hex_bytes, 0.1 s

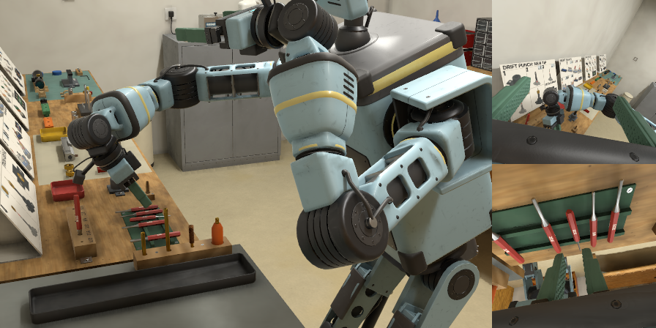R -236 549 1284, 49 85 21, -40 0 92, 23. L -66 124 1046, -77 7 64, 63 -15 77, 110. Base. Camera 618, 0 34 94, 100 0 0

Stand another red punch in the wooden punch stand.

803801805800800800CB1800800800800800800000800800800
